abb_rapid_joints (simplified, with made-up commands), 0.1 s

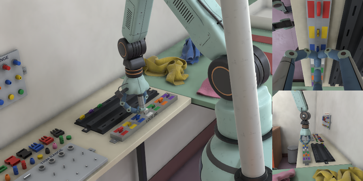R joints 30 33 118 10 22 8, 353 -218 46, 0 0 -100, 69 -72 0, 0, tips 0 -7 134, 7 4 134, -7 4 134. Torso joints 277. Base. Camera -176 1067 855, 34 -82 -46, -94 -34 -7
MoveAbsJ [29.7,33.5,117.6,10.0,22.3,7.6], v10, fine, tool0;
g_MoveTo 0.0;
Set_thumb [0.0,-7.2,133.5];
Set_index [6.9,3.9,134.3];
Set_middle [-7.0,4.1,134.0];
Set_torso [276.7];
Set_base [0.0,0.0,0.0];

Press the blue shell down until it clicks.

MoveAbsJ [30.5,33.6,117.3,10.1,22.5,6.6], v40, fine, tool0;
Set_thumb [0.0,-4.3,131.2];
Set_index [1.9,0.9,130.2];
Set_middle [-3.0,1.1,130.0];
